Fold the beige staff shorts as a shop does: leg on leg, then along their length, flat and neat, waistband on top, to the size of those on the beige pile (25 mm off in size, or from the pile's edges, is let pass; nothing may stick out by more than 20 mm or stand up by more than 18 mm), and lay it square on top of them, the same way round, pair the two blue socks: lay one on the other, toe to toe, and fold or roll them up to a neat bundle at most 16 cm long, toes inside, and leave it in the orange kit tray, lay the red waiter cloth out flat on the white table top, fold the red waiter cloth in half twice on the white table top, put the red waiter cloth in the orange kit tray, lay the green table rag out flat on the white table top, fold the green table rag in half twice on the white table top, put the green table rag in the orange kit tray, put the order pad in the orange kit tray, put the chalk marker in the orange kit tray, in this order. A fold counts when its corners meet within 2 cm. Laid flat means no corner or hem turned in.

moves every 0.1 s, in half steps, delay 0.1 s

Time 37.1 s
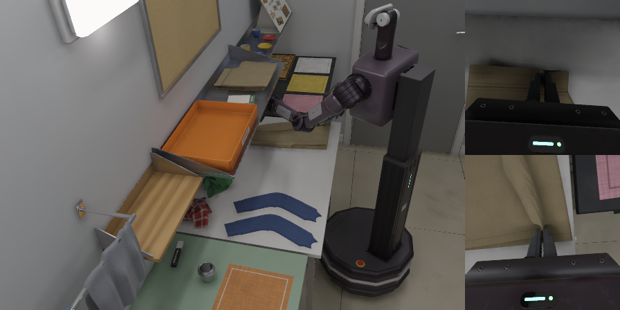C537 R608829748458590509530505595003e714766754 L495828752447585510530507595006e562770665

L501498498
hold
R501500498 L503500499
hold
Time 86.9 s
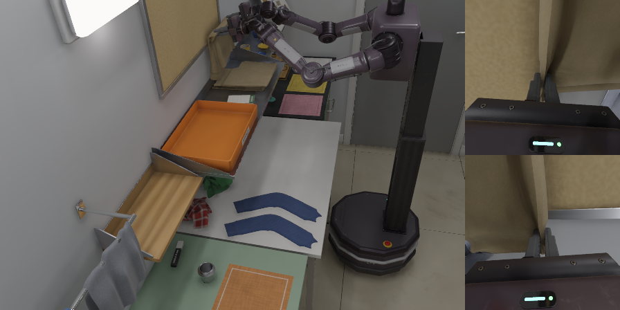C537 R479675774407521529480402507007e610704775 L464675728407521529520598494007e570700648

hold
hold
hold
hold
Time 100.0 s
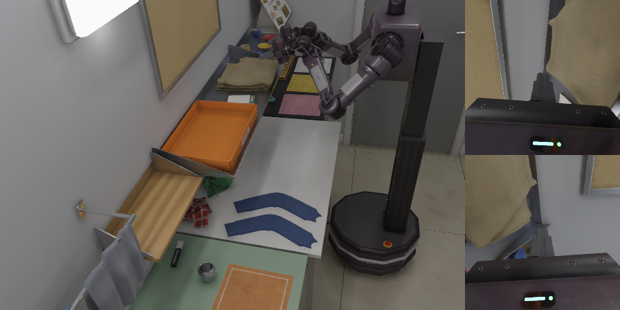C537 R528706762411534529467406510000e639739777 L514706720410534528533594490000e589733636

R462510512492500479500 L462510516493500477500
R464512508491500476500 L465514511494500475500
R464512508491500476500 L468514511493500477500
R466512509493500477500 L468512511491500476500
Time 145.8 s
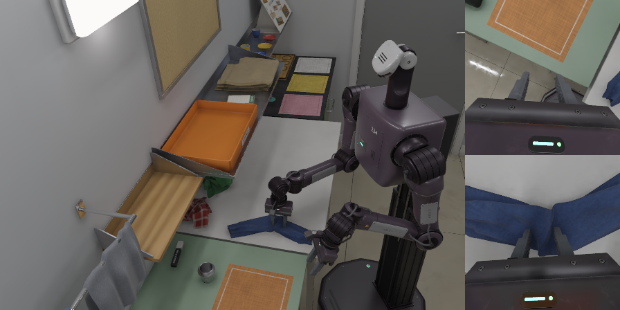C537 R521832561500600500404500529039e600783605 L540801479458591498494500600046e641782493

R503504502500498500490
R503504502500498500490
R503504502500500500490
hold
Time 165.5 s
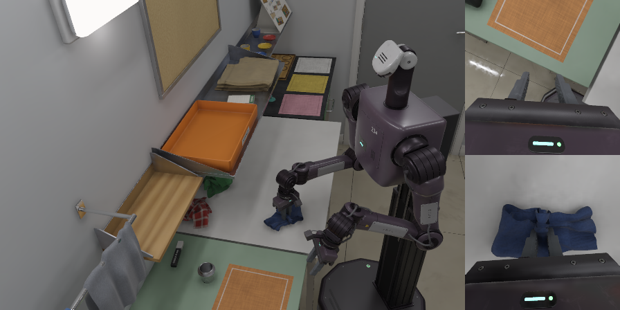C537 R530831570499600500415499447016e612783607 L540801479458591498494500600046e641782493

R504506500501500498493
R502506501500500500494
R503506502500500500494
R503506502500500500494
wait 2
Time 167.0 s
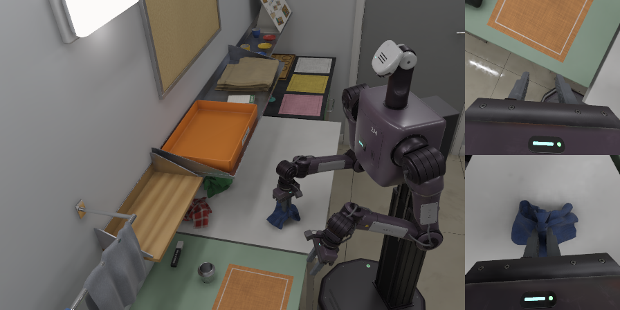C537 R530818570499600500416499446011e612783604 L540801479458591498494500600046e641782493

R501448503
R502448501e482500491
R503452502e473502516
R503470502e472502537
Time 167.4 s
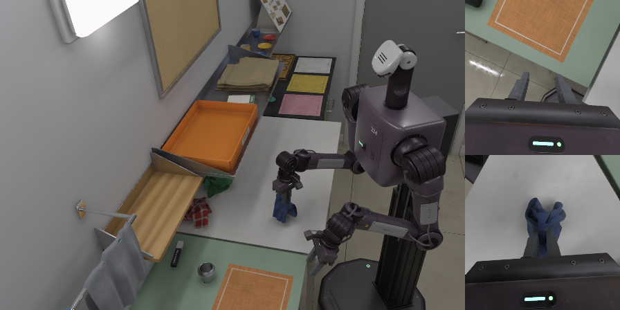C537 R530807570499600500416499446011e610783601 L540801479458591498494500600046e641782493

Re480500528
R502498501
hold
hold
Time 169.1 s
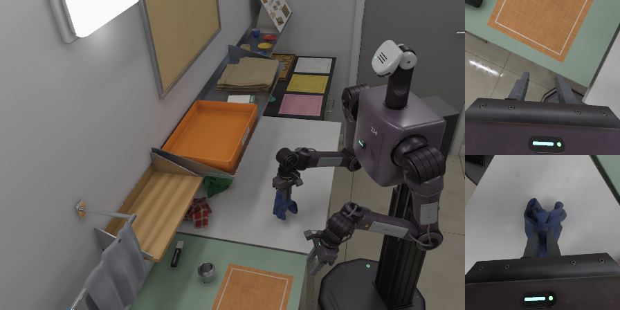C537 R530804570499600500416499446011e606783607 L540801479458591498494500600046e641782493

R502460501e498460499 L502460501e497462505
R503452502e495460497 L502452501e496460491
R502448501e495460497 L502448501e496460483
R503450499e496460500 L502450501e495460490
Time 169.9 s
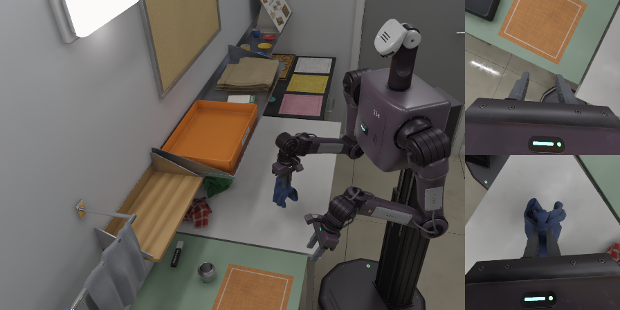C537 R530785570499600500416499446011e605766606 L540781479458591498494500600046e641765491

R502458501e498458499 L502458501e497458501
R503456502e498458499 L502456501e497460501
R503456502e498458499 L503456499e496458502
R502456501e498458499 L502456501e496458502
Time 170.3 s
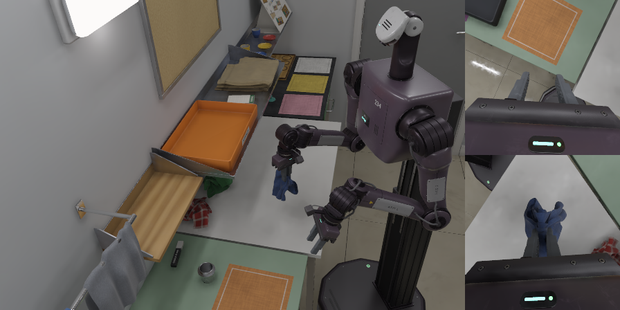C537 R530775570499600500416499446011e606757607 L540772479458591498494500600046e641756491

R502462501e498458499 L503462502e498458511
R502474501e502462501 L503472502e499462521
R502488501e500478500 L502486501e498480515
Re498494499 Le497496505
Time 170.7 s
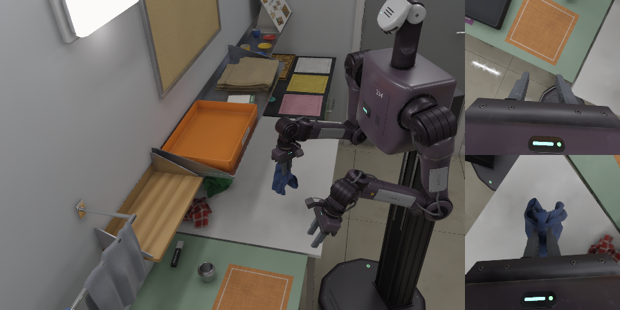C537 R530768570499600500416499446011e606748607 L540765479458591498494500600046e642746494

R502498501
hold
hold
hold
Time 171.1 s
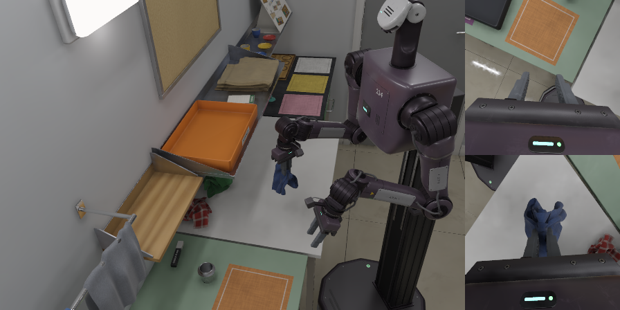C537 R530768570499600500416499446011e606747607 L540765479458591498494500600046e642746494

B500497495
B500491483
B499482468
R501500510498502499500 B498474454
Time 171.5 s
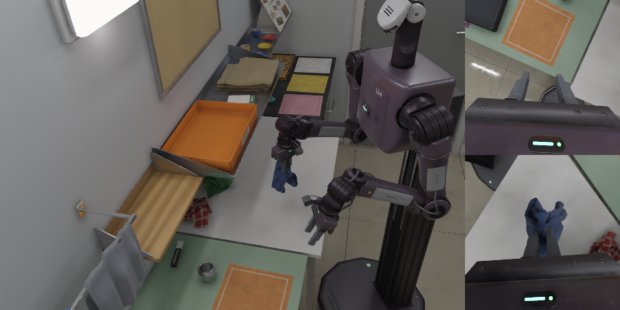C537 R530768575499600501414500449011e607747609 L537765484458591499498500600046e640746496

B497468443
L504496509499500502500 B497464435
B496461431
B496461429
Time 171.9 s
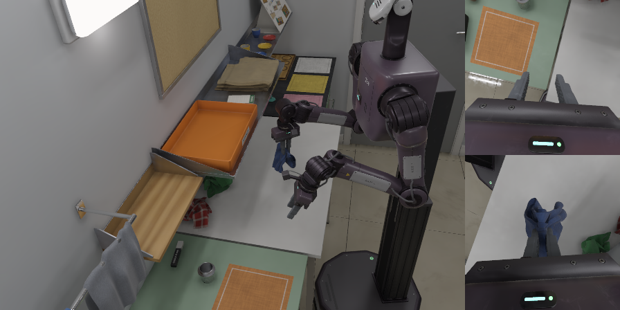C537 R534768610500600500406500466011e616747626 L525765518458591507516500599046e629746509

B496462431
B497466437
B497470446
B498477457
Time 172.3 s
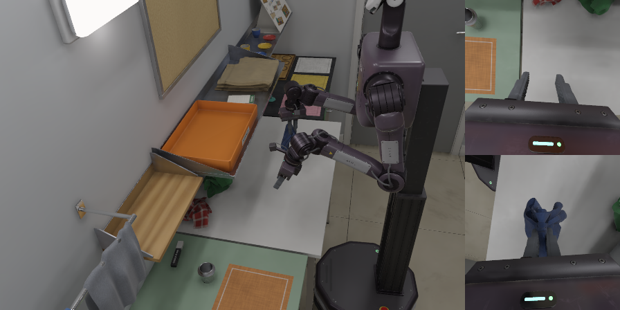C537 R547768645499600500401499486011e630747644 L519765557460591515535500594046e619746528

B499484471
B500492486
hold
hold
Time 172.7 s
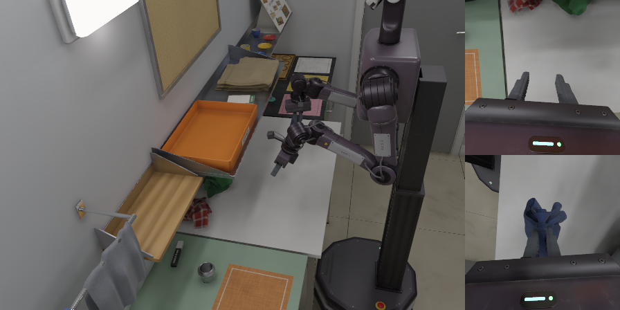C537 R553768657499600500400499493011e637747652 L519765572462591518542500591046e616746538

hold
hold
hold
hold
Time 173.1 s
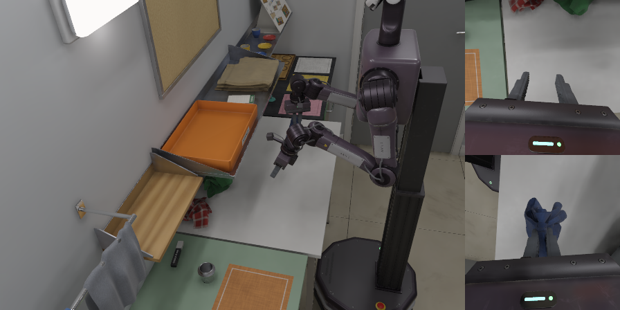C537 R553768656500600500400500493011e637747652 L518765570462591518542500591046e616746537

hold
hold
R501498498
hold
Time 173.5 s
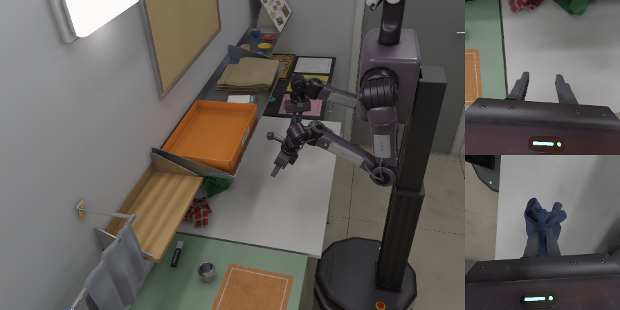C537 R553768656500600500400500493011e637747652 L519765571462591518542500591046e616746537

R500496500501502503500
R494480499499502513500
R486466496498502522500
R483460494499502528500
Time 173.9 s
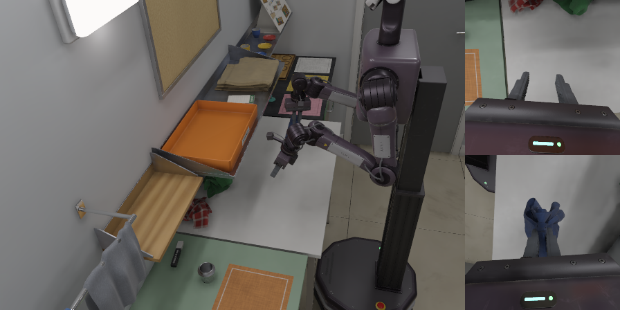C537 R551765656493600499400493493011e638747652 L519765571462591518542500591046e616746537

R483460494498502529500
R482460496498502529500
R482460496498502529500
R480458495498502529500
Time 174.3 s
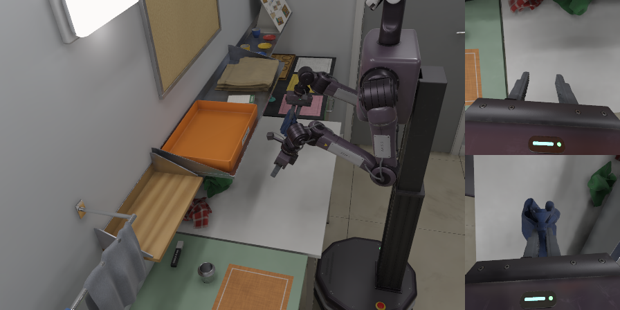C537 R547757655472596499404472494011e641747650 L519765571462591518542500591046e616746537

R481456493497502528500
R482446487498502527500
R483436478499502525500
R483432475500502526500
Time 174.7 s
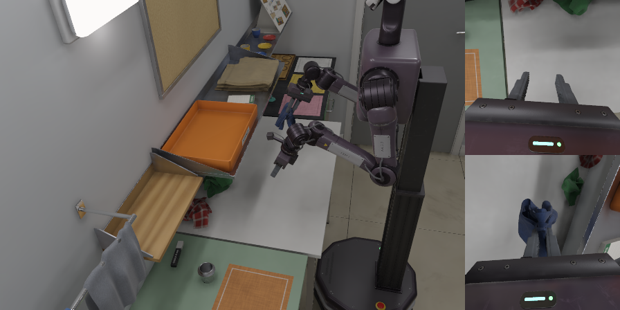C537 R542746653453588498412453496011e644747649 L519765571462591518542500591046e616746537

R484432476499502525500
R484432476499502525500
R484430476499502525500
R484430476499502525500
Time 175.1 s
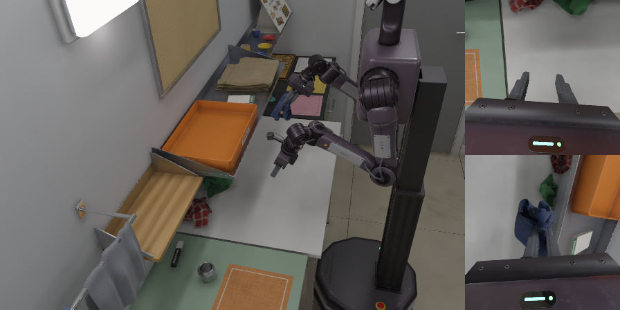C537 R538731647438578499422438497011e641747655 L519765571462591518542500591046e616746537

R484432476499502525500e472500506
R482438480499502521500
R480442483498504515500
R478446486499504513500
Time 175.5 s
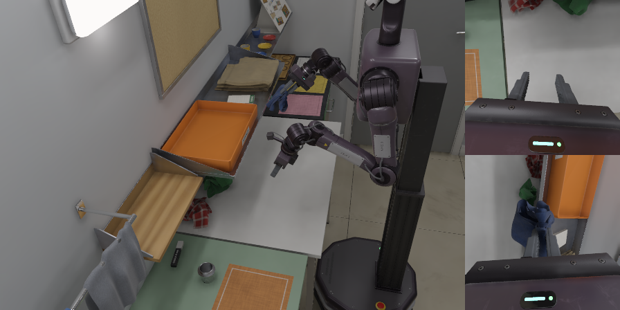C537 R534717643427568500432427499011e633747659 L519765571462591518542500591046e616746537

R477446488499502513500
R477446488499502513500
R478446486499504513500
R480444487500504514500
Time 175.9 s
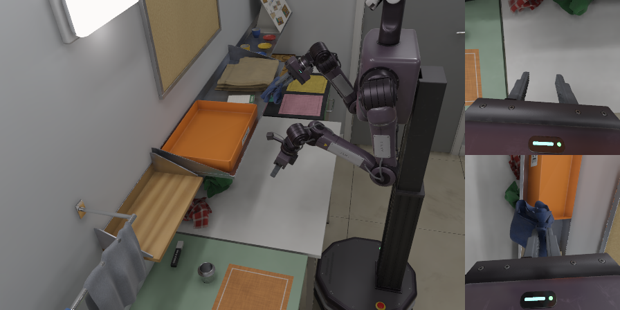C537 R528705640421561501439421501011e621745662 L519765571462591518542500591046e616746537

R475448487500502512500
R461464490500504504500
R449476492500506500500
R442482495500506500500
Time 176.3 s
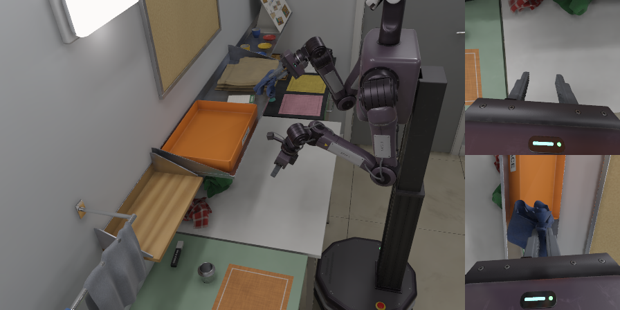C537 R520696637418557504443418503011e607740664 L519765571462591518542500591046e616746537

R442484495498506499500
R442482495499506497500
R444484496499506497500
R442496499499506497500
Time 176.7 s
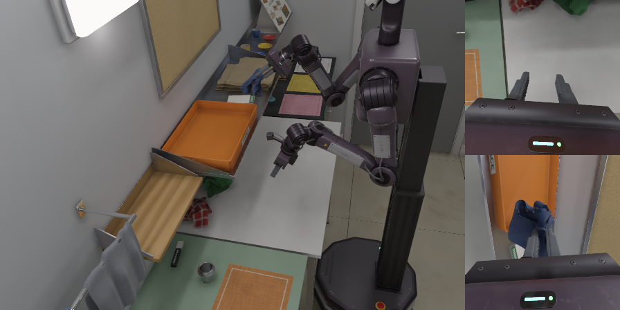C537 R506693636420560508440420505011e595734663 L519765571462591518542500591046e616746537

R435504502498508496500
R434508504499508494500
R434510504499506494500
R434508504498506496500
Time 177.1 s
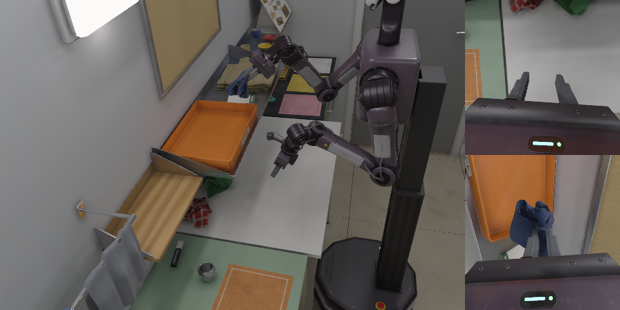C537 R492694636424564511437423509011e586727662 L519765571462591518542500591046e616746537

R436508505498508496500
R436508505498508496500
R436510505498508496500
R442516506499506494500
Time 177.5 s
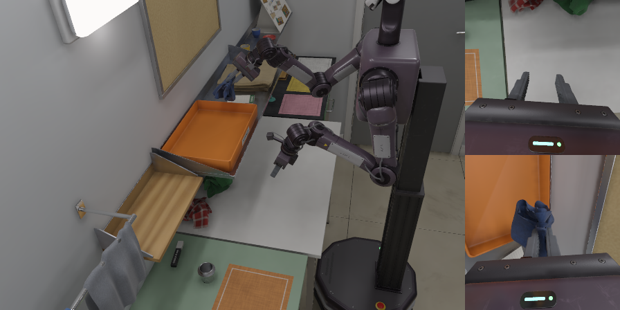C537 R476697637428568515434426513011e578719661 L519765571462591518542500591046e616746537

R448522508499506494500
R451524507496506495500
R453524508496506495500
R453524508497508493500
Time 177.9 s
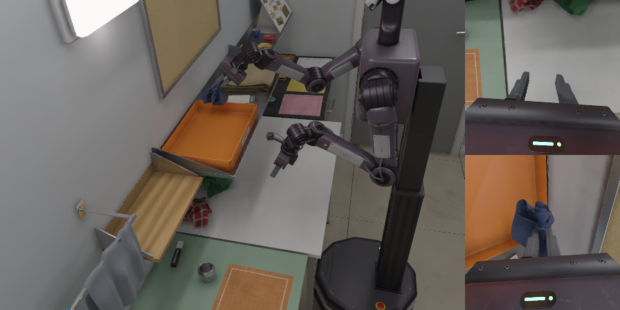C537 R464702639432572517431430517011e573712659 L519765571462591518542500591046e616746537

R455522508499508494500
R466520505498504496500
R481520505498502499500
R488518504498504499500
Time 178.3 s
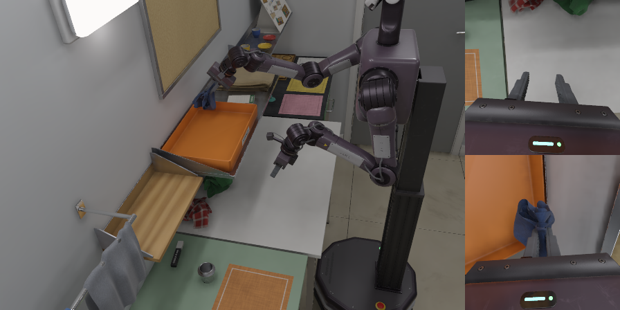C537 R454707640436575519428433520011e568704656 L518765571462591518542500591046e616745537

R491516504
R496508502
hold
R503498502
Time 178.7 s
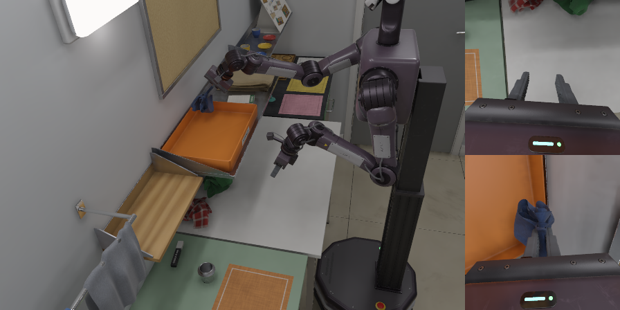C537 R452710640437575519428434521011e567702656 L519765571462591518542500591046e616745537

R503498502498502499500
hold
hold
hold
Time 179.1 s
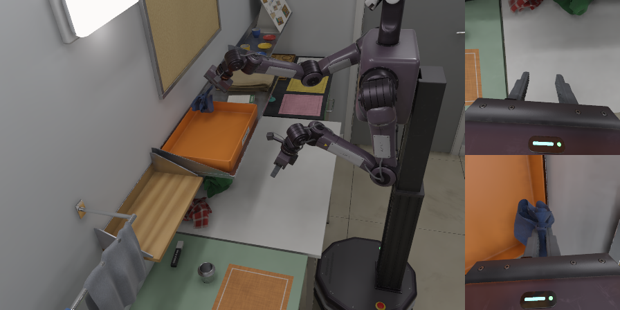C537 R452710640437575519428434522011e567702655 L519765571462591518542500591046e616745537

hold
R505498503
hold
R505498503
hold
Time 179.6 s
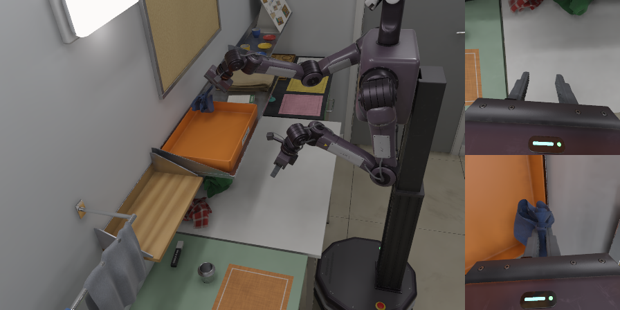C537 R452710640437575519428434522011e567702656 L519765571462591518542500591046e616745537

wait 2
R503500502
R497514505
R492528509501500503500
R499530506
R510530504
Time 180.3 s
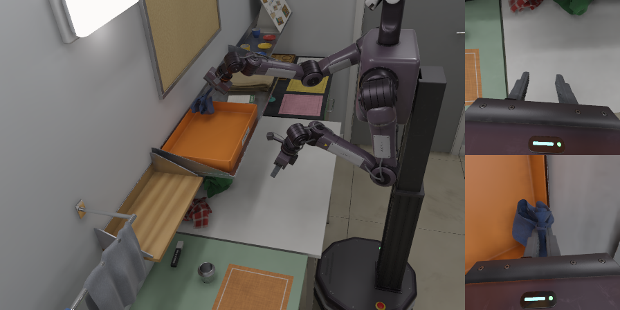C537 R451713641437575519428434521011e567702656 L519765571462591518542500591046e616745537

R519528500
R525526497498502499500
R526526495
R525524494498502499500
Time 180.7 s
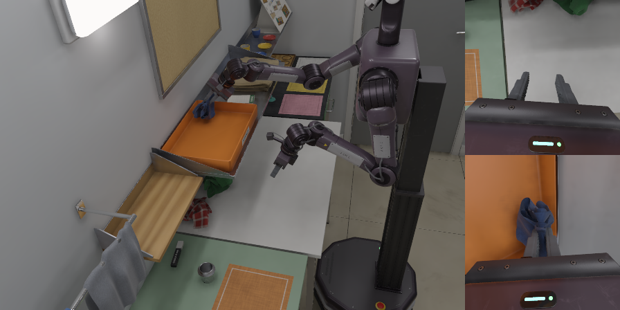C537 R453720641437575519428434521011e570708658 L519765571462591518542500591046e616745537

R526526495496502495500
R530528493496500491500
R532528494496500491500
R532528494496502491500
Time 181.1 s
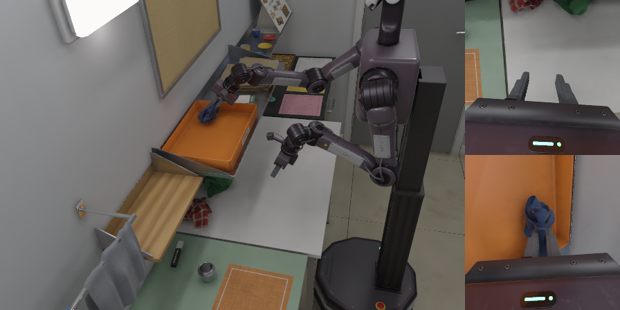C537 R459726639439577518426437522011e573713658 L519765571462591518542500591046e616745537

R529526495496502491500
R528522494497500489500
R528522494496500488500
R525520494496502488500
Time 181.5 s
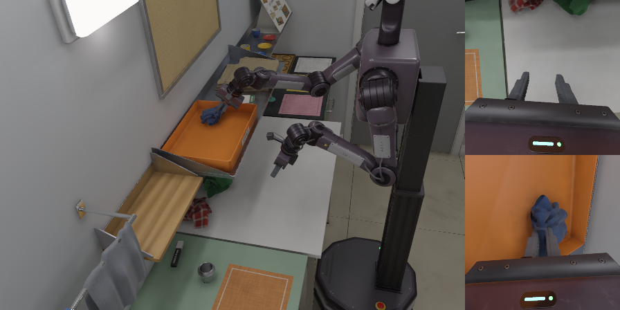C537 R464732637445582517421443524011e576716657 L519765571462591518542500591046e616745537

R518516497496502491500
R515512498498500492500
R513510498498500492500
R512508500497500493500
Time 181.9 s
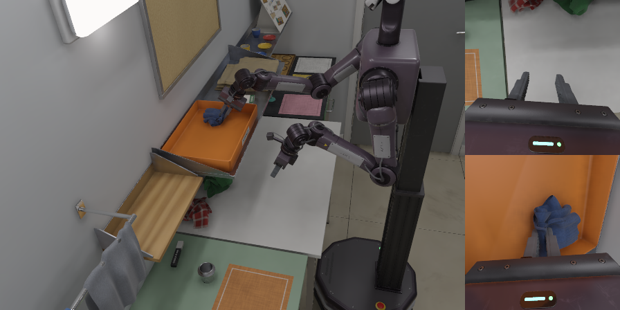C537 R468736636451586515418449525011e577718655 L519765571462591518542500591046e616746537

R509504501
hold
hold
R506498501499500497511
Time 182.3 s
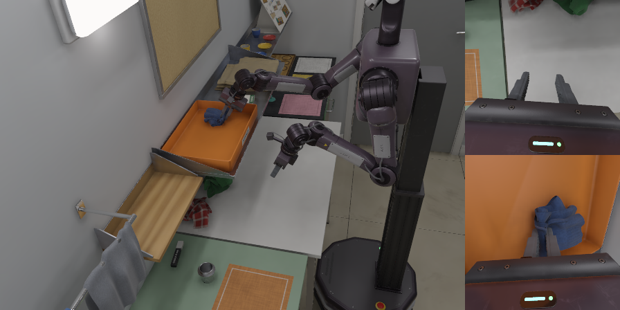C537 R469737636453587514417451525011e577718654 L519765571462591518542500591046e616745537

R506496501499500497524
R507494500
R509492501500500500523
R509488501
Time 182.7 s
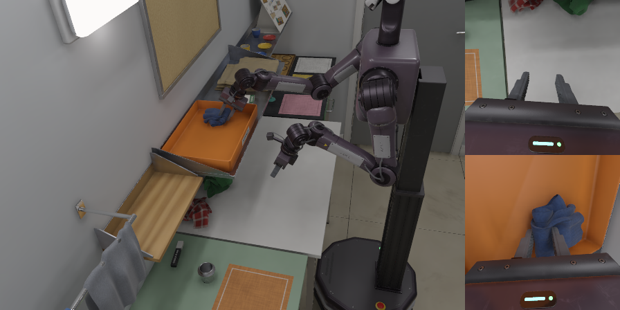C537 R470737636454587514416452525038e577718654 L519765571462591518542500591046e616746537

R510486499
R514478497
R519472495500502500504
R522468495
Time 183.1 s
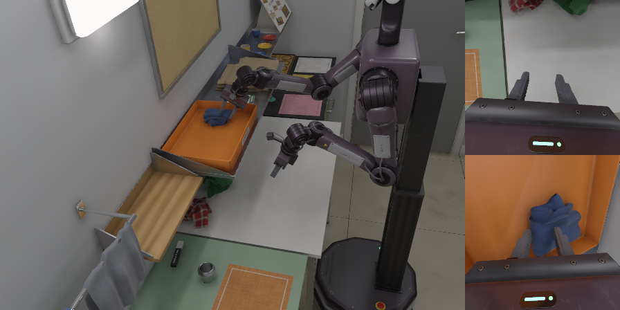C537 R472733635453587514416451525044e577719654 L519765571462591518542500591046e616746537

R524468496500500500500
R523464498501500503500
R520460498501500506503
R520458498502500508500
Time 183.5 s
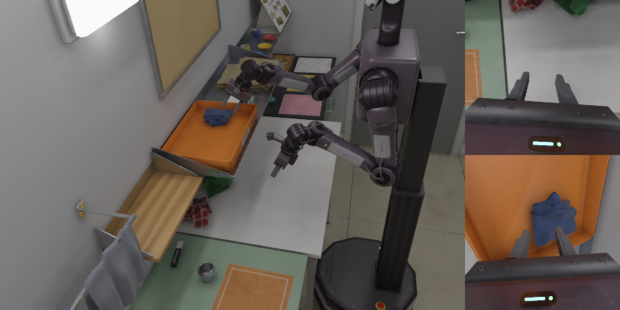C537 R476725634452586515417450525047e578719654 L519765571462591518542500591046e616746537

R522460499504500509500
R523462500503498511500
R522464502503496511500
R521466501503494511500
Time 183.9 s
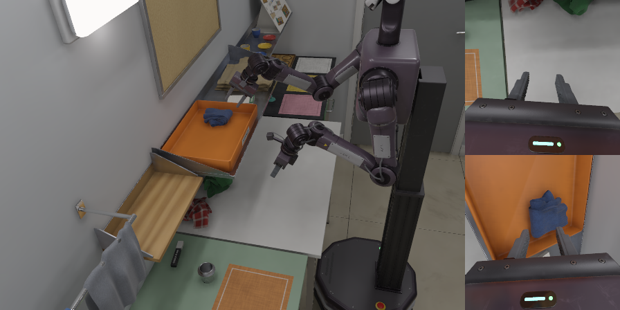C537 R480717633445582516421443523047e579721656 L519765571462591518542500591046e616746537

R518468502504496509500
R513480501501498506500
R506492501
hold
